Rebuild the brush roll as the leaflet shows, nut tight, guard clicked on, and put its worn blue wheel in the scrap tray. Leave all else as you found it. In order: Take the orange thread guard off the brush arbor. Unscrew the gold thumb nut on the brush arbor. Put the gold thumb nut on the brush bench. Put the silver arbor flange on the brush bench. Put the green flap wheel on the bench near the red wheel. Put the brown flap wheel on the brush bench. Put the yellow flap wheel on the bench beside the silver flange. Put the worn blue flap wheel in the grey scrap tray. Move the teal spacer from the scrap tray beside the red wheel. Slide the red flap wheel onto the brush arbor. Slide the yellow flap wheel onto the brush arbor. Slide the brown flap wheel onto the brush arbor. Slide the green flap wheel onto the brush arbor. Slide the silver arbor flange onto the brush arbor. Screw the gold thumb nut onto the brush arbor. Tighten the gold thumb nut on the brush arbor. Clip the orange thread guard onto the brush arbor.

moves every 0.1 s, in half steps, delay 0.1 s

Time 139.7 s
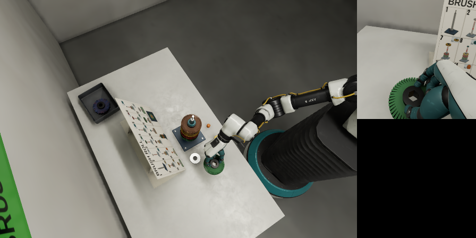C569 R548748295516586452405500468023t515520624i515572625m506544564r490542557l478542551e628742363

R467394538r500501499
R465396542
R466398546
R463400550
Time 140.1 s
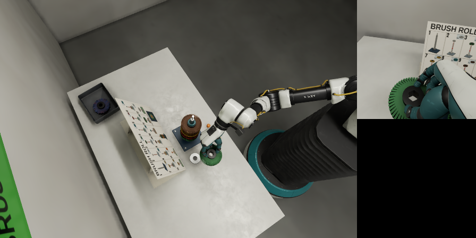C569 R541728303516586452405500467023t515520624i515572625m506545563r490542556l478542551e619730366

R462404556
R463410560
R463416567501502502500
R460424574
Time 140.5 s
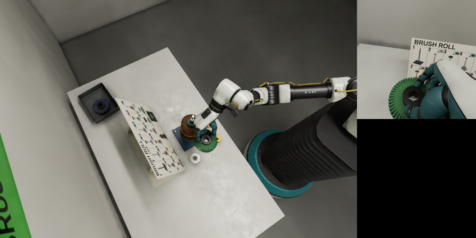C569 R533710314517586452405500467023t515520625i515572625m506545563r490543556l478542551e611717368

R460436581
R460448585
R466474579
R474498567500502500500
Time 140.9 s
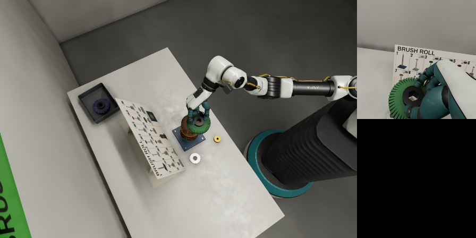C569 R524699331516586452405500468023t515520625i515572625m506545563r490543556l478542551e607704369

R484518546
R494526528
R500520512
hold
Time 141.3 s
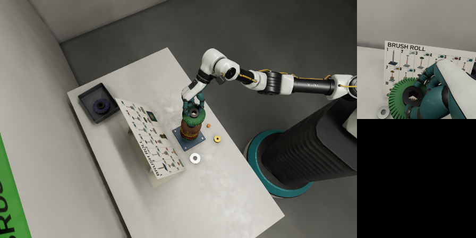C569 R520703339516586452405500469023t515520625i515572625m506545563r490543556l478542551e606700373

hold
hold
Rt503520495
R504498500
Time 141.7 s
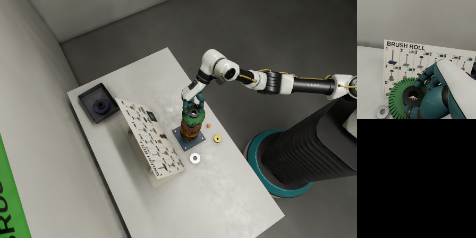C569 R520704339516586452405500469023t515520625i515572625m506545563r490543556l478542551e607701374

R504506500500502500500
R504516500
R504532502
R504542502
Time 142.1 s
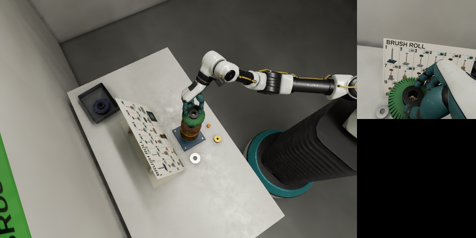C569 R520707339515587452405500470023t517520624i515572625m506545563r490543556l478542551e607702374

R504538502
R504530500
R504522500
R504522500
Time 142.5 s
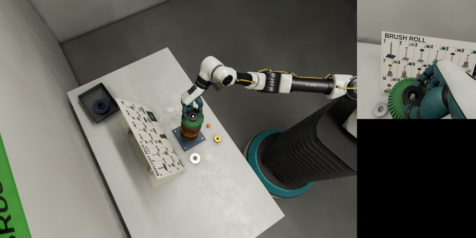C569 R520715339515586452405500470023t517520624i515572625m506545563r490543556l478542551e609707378

R504524500
R504528500
R504530500
R503528501
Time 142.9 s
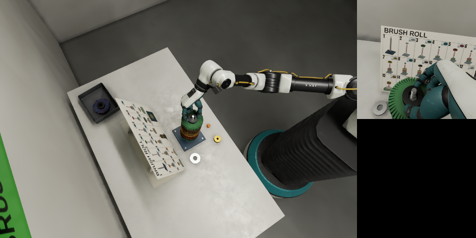C569 R520721339515586452405500470023t517520624i515572625m506545563r490543556l478542551e611709380

R504518500
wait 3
Rt501510498i501490498
R504494500t500501500i500500501
Rt500498500i500502500
R504490502t500496500i500504500
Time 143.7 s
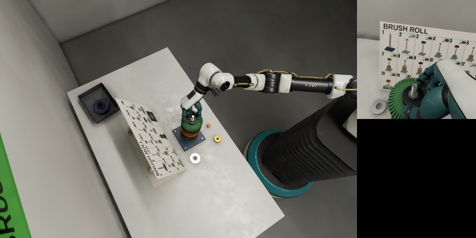C569 R520724339515586452405500470024t517519624i515572626m506545563r490543556l478542551e611711381

R499480517t500490500i500510499m500499503r500499502l500499501
R492470536t499485500i500515500m500500506r500497503l501498505
R488468551t499490500i500511500m500500506r500498506l500499503
R487472554501502502500m500500506r500499504l501498504
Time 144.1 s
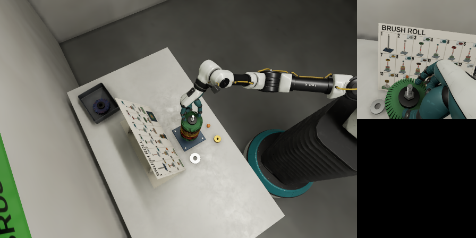C569 R519722343515586452405500470039t516509625i515583626m506544566r490541558l478541553e611708381

R495474532506504501500m500499505l501498503
R503474501509504503500m500499504r500500502
R517468460513502506500r500500502l500500502
R525466429515500505500r500500502
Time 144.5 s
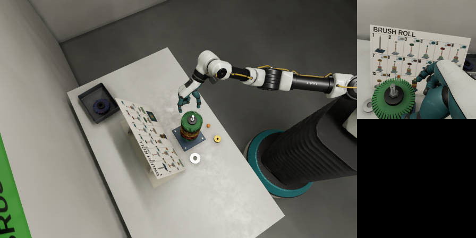C569 R517717349514588454404500471046t515505624i515588626m506543573r490540562l479538557e609704380

R533466407515496505500r500500502l500500501
R536470393515494505500r500500502l500500501
R537480388515494505500
R537492385513494506500
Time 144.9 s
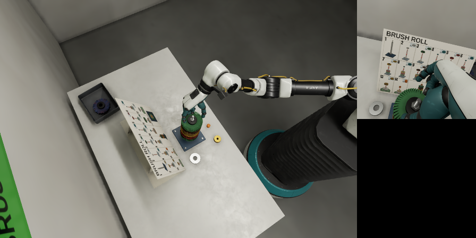C569 R522711333511593464405500470046t516505624i515588626m506543574r490540565l479539559e608708369

R537508388513492506500
R534528394515494505500
R529552409516496506500
R524576427516498506500
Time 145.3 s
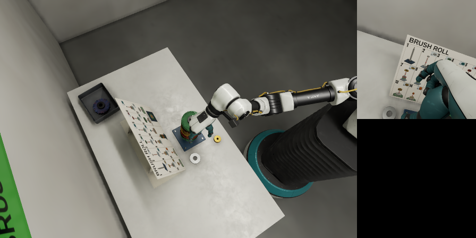C569 R528713311509596474406500466046t516505624i515588626m506543574r490540566l478539559e609713350

R516594454516500506500
R508606476515502505500
R502612496513502506500
R498612508513502506500
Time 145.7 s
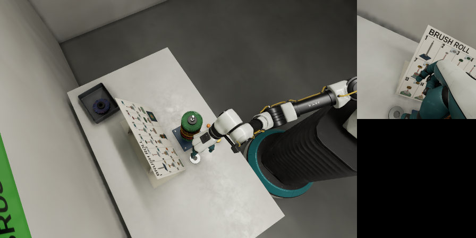C569 R531732300506599485406500466046t516505624i515588626m506543574r490540566l478539559e616723341

R496612517513502506500
R496610519510502505500
R496608519510502505500
R496600517510500505500
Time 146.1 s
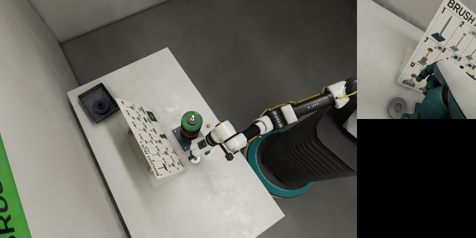C569 R529755303503600493406500467046t516505624i515588626m506543574r490540566l478539559e621733343

R499582510509498503500
R502558506507498503500
R504528502
R503508501
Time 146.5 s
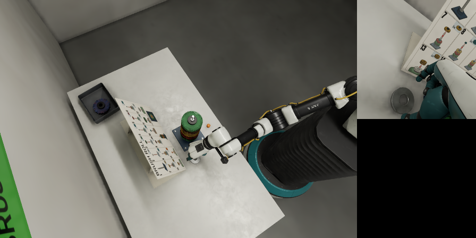C569 R528773306501600499406501466046t516505624i515588626m506543574r490540566l478539559e625737343

hold
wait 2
Ri500501500m500500501
Rt499496500i502506500m499501512
Rt499490500i505512500m498510532
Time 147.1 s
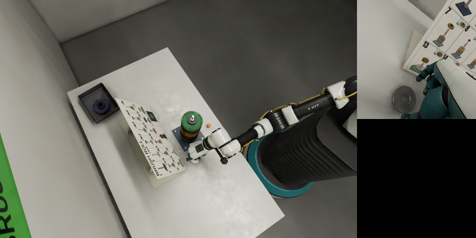C569 R528774306500600500406500466046t516505624i515588626m506543574r490540566l478539559e625737343

Rt500486499i506514499m499538547
Rt500487498i506508499m501560537
Ri504506499m502545518
Ri502503499m502526501
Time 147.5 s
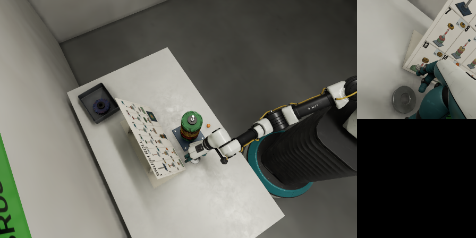C569 R528774306500600500406500466084t515491624i522603625m505577623r490540566l478539559e625737343

Rm500511499
hold
hold
R504500500t500516502i500491500m500487500
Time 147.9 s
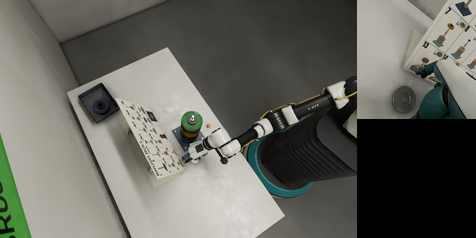C569 R528774306500600500406500466096t515488623i523603625m506606625r490540566l478539559e625737343

R504506500t500518502i500489500m500487500
R504512500i500490500m500488500
R504512500t500504500m500495500
R504512500t500502500i500496500m500495500
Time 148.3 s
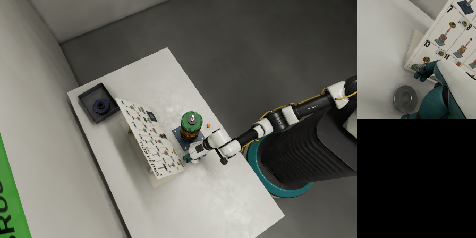C569 R529776306500600500406500466074t515504625i523592626m506593625r490540566l478539559e625737343

R503512501t500506500i500498500m500498500
R503512501t500501500i500498500m500498500
R503512501t500505500i500498500m500497500
R503510501t500497500i500499500m500499500
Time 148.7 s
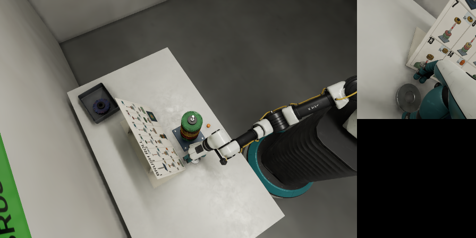C569 R529779306500600500406500466066t515508625i523589626m506590625r490540566l478539559e626738343

R503510501
R503508501
R503506501
R503500501
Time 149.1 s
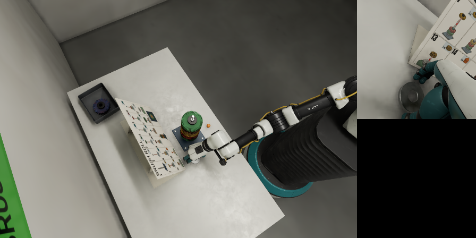C569 R529782306501600500406500466067t515506625i523588626m506588625r490540566l478539559e626738343

hold
hold
Rt500510500i501489500m500488501
hold
Rt500510500i500489500m500488500
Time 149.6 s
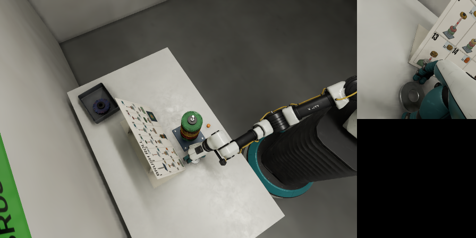C569 R529782306500600500406500466058t515510625i524582626m506584626r490540566l478539559e626738343

Rt500497500i500499500
Rt501503499i499497499m500497499
Rt501513499i499494499m500494499r500501498l501501498
Rt501523497i499491499m500492498r500500497
Rt501522497i499490499m500491498r500500497l501501497
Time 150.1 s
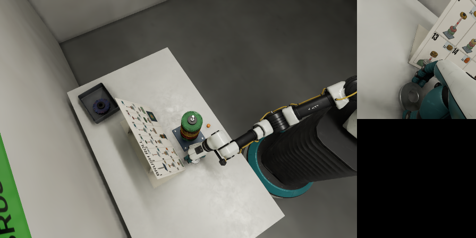C569 R529782306500600500406500466052t515511624i524578625m506578625r490540565l479539559e626738343

R503496501t501523496i499488498m500488497r500500497
R503490501i499487498r500500497l500500498
R503472501r500500497l500500498
R502444499r500500497l500500498
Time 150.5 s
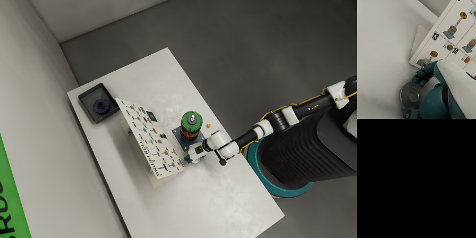C569 R529782306500600500406500466050t515513624i524578625m506578625r490540561l479540556e626738343

R502416496
R504394495r500501497l500501498
R504386495
R503382498
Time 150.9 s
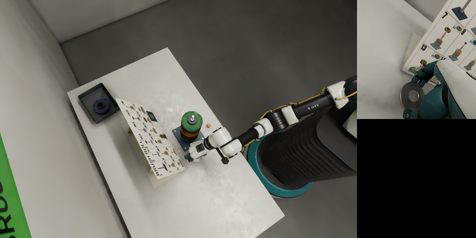C569 R529769305500600500406500466050t515513624i524577625m506578625r490540558l479540553e625737343

R501382502500502500500r499501499l500501499
R500380507500504500500
R500384512
R499384517500504500500r500502499l500500499
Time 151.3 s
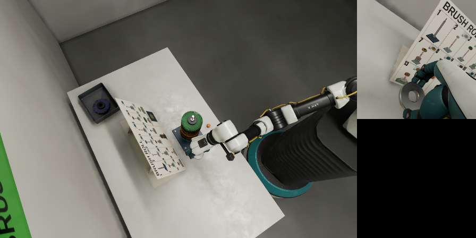C569 R529746306500600500405500467050t515513624i524577625m506578625r490542557l478542552e620730342

R496384527
R493388538
R491394549
R489402560
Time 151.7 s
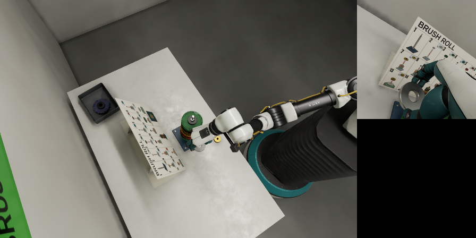C569 R528724311500600500405500469050t515513624i524577625m506578625r490543556l478542551e613719341

R485414569
R482426583
R480448587500498500500
R483476580500496500500
